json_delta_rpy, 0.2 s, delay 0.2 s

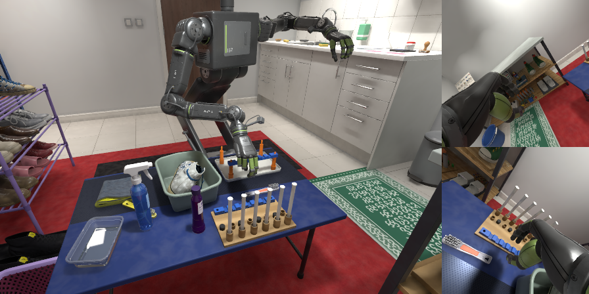R 467 -249 141, 6 -3 -100, 94 -34 6, 32, tips 14 23 125, 24 70 126, 6 71 126, -10 40 65, -22 39 59. L 394 411 499, 36 -14 -92, -85 35 -39, 30, tips 15 -24 124, 21 -69 126, 4 -70 125, -13 -71 121, -27 -72 110. Base. Camera 980 -777 631, -70 54 -47, 61 79 0

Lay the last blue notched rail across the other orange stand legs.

{"right": {"position": {"x": 12.0, "y": -14.8, "z": -23.1}, "rotation": {"roll": 0.2, "pitch": -0.3, "yaw": -0.5}}}
